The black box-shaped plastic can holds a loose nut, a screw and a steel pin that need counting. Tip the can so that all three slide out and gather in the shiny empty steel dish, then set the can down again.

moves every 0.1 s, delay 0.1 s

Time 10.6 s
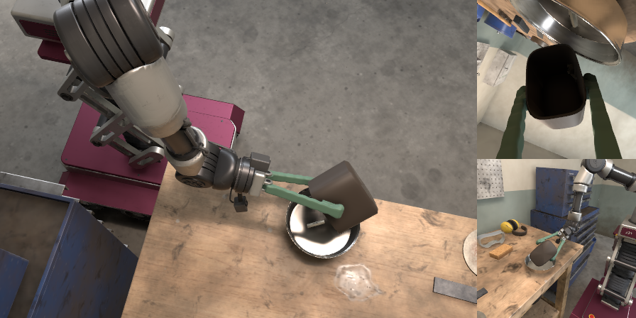C567 R549707317597515481505566575080e457613339

R494496498504502491500
R496498499502501494500
hold
hold
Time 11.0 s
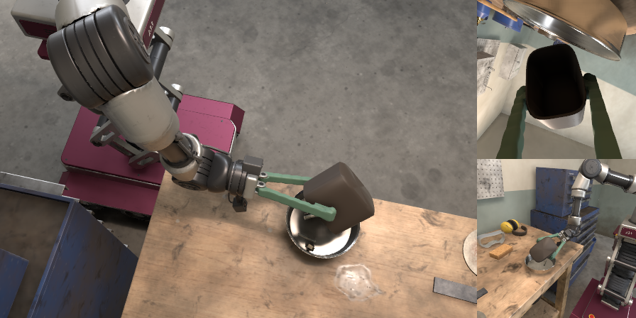C567 R547705316598503478515560579080e453620336

hold
hold
hold
hold
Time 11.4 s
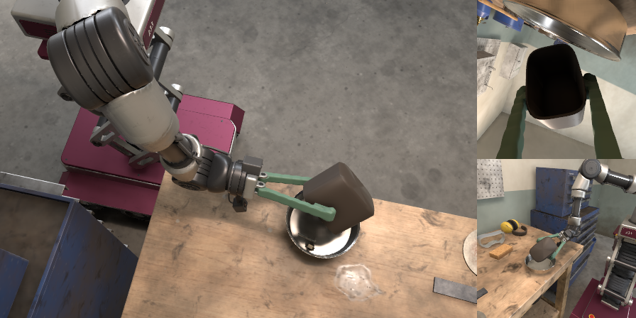C567 R547705316598503478516560579080e453620336

hold
hold
hold
R501500502498499505500
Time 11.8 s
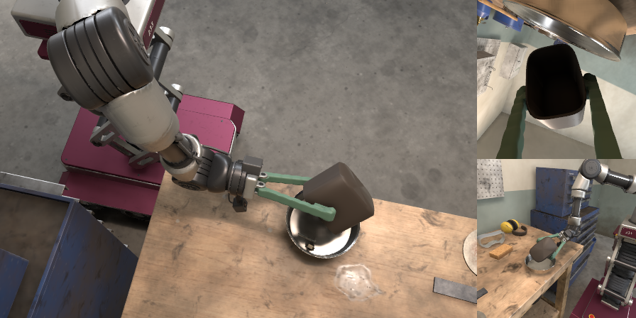C567 R547705316598503478515560579080e453620336

R504502503495497510500
R507502504494496514500e525481516
R508501505493496516500e528477520
R507499505492496517500
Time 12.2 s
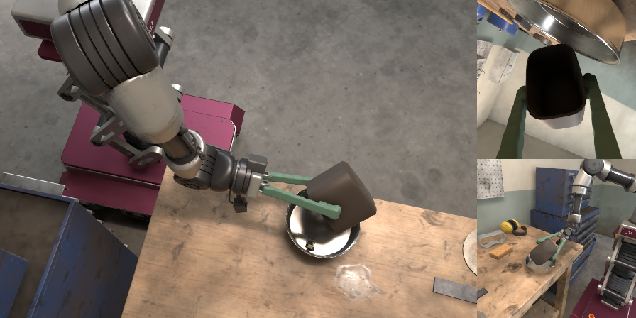C567 R549706317597514482505566575080e457613339

R507498505492496517500
R506498505491496517500
R506497505491496517500
R506496506491496516500
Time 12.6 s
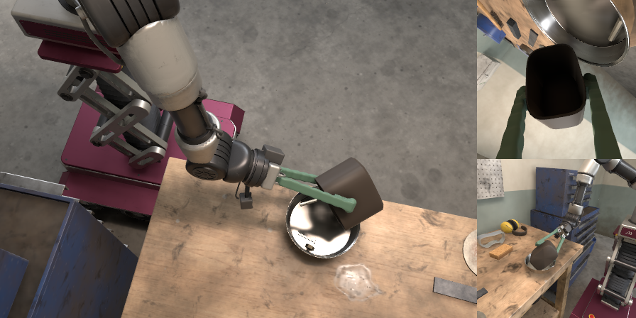C567 R553707319592536484482573566080e464600348

R506495506491496516500
R505494506490496516500
R504493506490496516500
R503493506490496516500
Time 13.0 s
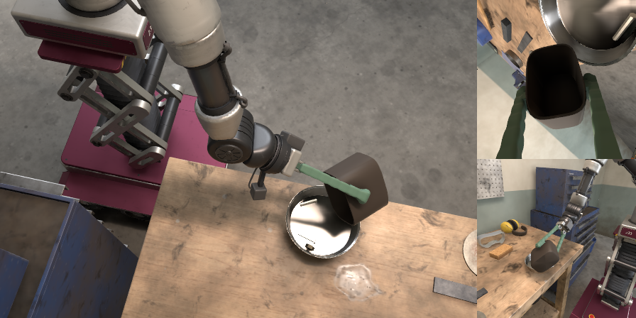C567 R556705322582555484460574554080e470589359

R501493504490496515500
R496493501489496515500
R489494498489496515500
R481495494489496515500
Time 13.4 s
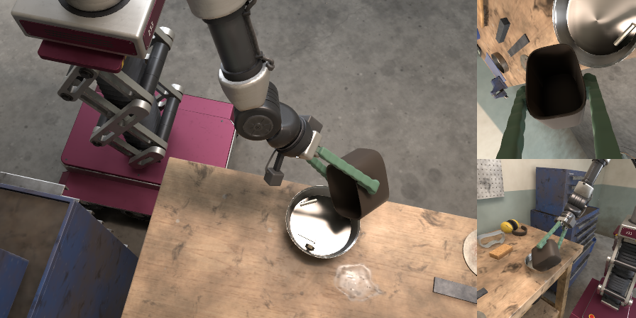C567 R556702323568570479440570539080e474580371

R475496490488496515500
R469498486488496515500
R464499483488496514500
R459500479488496514500
